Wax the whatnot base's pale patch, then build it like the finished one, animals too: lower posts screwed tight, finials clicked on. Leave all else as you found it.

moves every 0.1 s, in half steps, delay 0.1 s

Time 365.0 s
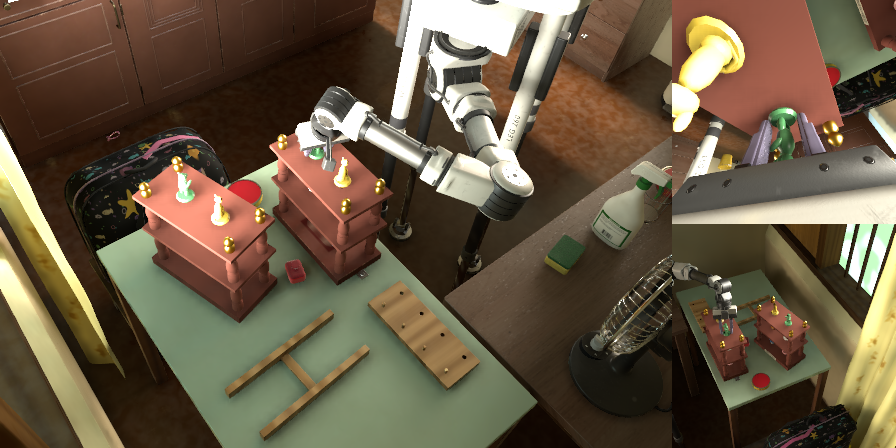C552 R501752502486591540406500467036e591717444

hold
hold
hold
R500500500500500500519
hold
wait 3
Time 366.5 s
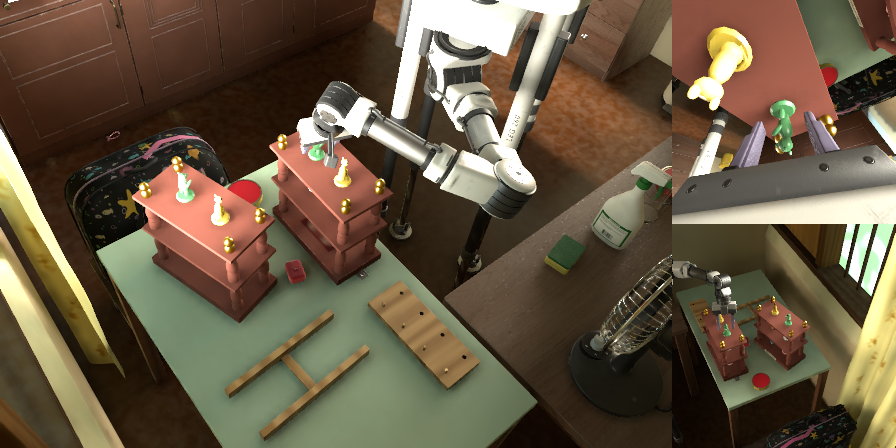C552 R502744499486591540406500467055e592715445

R480418557e452438503
R466440594e422436506
R460452613e410434512
R461454612e409436519
R470462589e426448521
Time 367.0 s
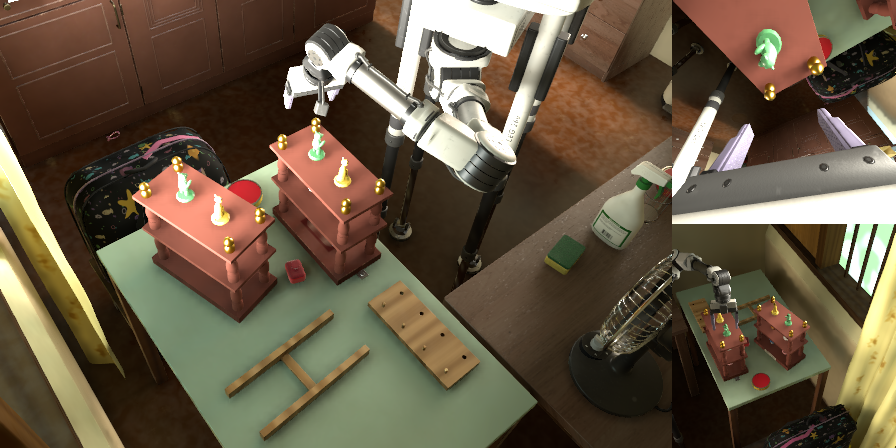C552 R494725522486591539406500467090e573695447

R478474562
R490488532
hold
hold
hold
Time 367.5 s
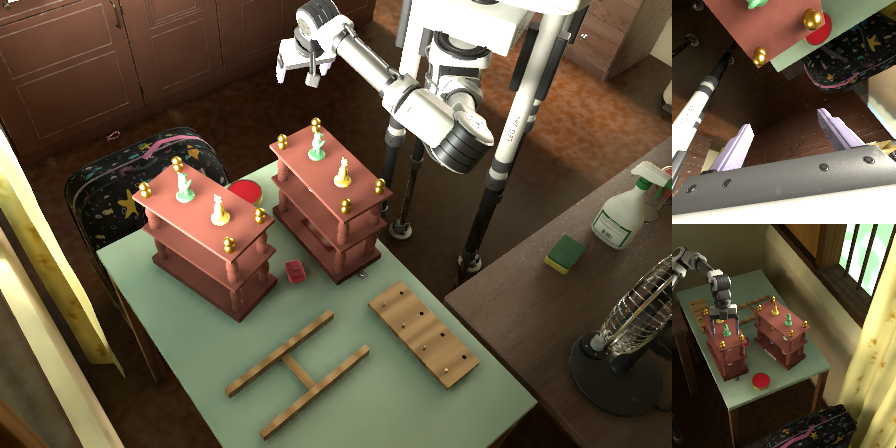C552 R491721530486591540406500467090e566690450

hold
hold
R499500497
hold
hold
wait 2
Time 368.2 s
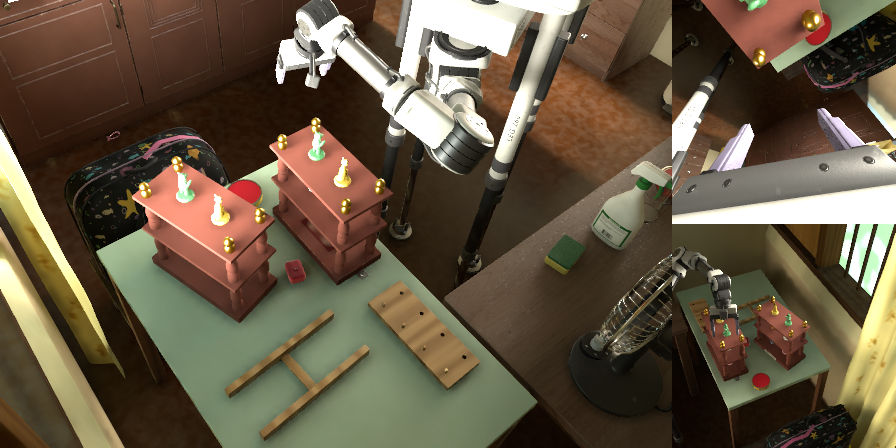C552 R491721530486591540406500467090e566691450

hold
hold
hold
hold
hold
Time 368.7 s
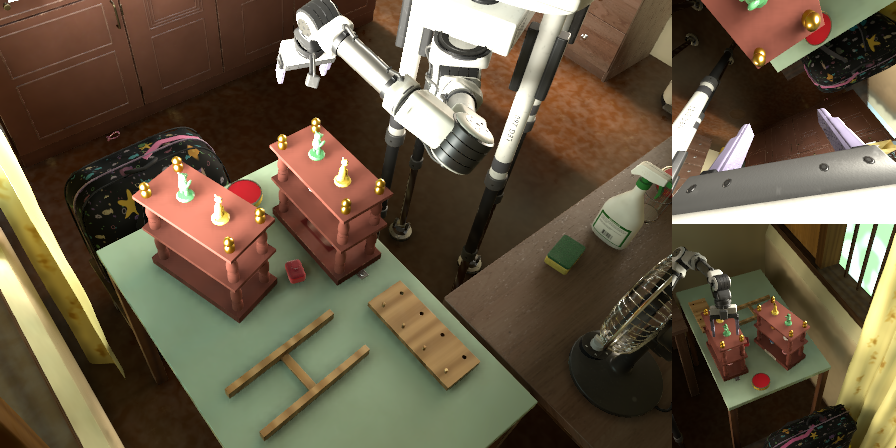C552 R491721530486591540406500467090e566691450

done
